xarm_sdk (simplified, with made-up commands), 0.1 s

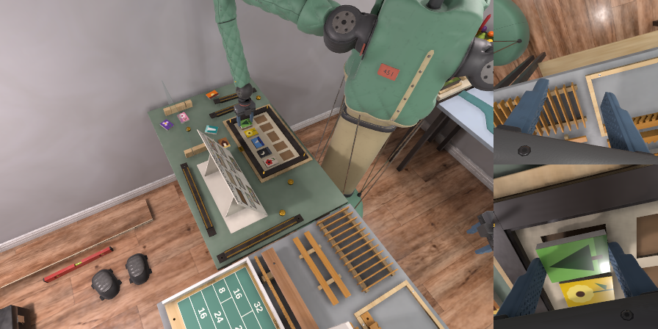R 97 -619 37, 12 8 -99, -79 61 -5, 67. L 503 409 334, 0 0 -100, 92 39 0, 58. Base. Camera 1115 -153 1267, -51 -23 -83, -41 91 1
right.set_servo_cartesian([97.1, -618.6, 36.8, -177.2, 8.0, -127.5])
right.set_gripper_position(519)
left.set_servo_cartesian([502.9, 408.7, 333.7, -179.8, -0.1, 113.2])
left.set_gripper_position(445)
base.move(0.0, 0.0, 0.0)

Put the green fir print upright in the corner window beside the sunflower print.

right.set_servo_cartesian([96.8, -618.7, 30.7, -177.2, 8.0, -127.5])
right.set_gripper_position(481)
left.set_servo_cartesian([503.5, 408.5, 333.4, -179.8, -0.1, 113.2])
